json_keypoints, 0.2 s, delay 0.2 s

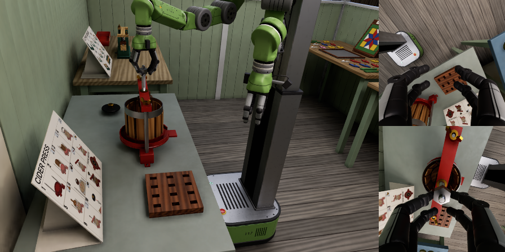R 579 134 374, 0 0 -100, -97 -25 0, 27, tips 18 -21 147, 18 22 147, -18 17 145, -18 -16 145. L 260 534 355, 0 0 -100, 54 84 0, 49, tips 19 33 147, 18 -32 147, -18 -33 147, -18 33 147. Base. Camera 648 1308 765, -20 -85 -48, -98 20 6
{"right": {"points": [579.3, 134.2, 494.1, 602.0, 139.9, 374.1, 556.3, 128.0, 374.2], "thumb": [18.0, -21.1, 147.0], "index": [18.4, 22.2, 147.0], "middle": [-18.4, 16.8, 145.5], "ring": [-18.4, -16.1, 145.3]}, "left": {"points": [259.2, 534.2, 475.3, 278.1, 563.6, 355.4, 241.1, 505.2, 355.2], "thumb": [18.7, 32.7, 146.7], "index": [18.4, -32.4, 146.6], "middle": [-18.4, -32.7, 146.7], "ring": [-18.4, 33.3, 146.6]}, "base": [0.0, 0.0, 0.000]}

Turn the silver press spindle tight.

{"right": {"points": [596.2, 130.0, 493.1, 607.8, 119.1, 373.1, 583.9, 140.8, 373.2], "thumb": [18.1, -18.0, 146.0], "index": [18.4, 19.1, 145.9], "middle": [-18.4, 19.8, 146.5], "ring": [-18.4, -17.4, 145.9]}, "left": {"points": [259.3, 533.9, 475.4, 278.4, 563.6, 355.6, 241.0, 504.7, 355.3], "thumb": [18.7, 32.9, 146.8], "index": [18.4, -33.2, 146.5], "middle": [-18.4, -33.3, 146.9], "ring": [-18.4, 33.4, 146.6]}, "base": [-0.1, 0.0, 0.000]}
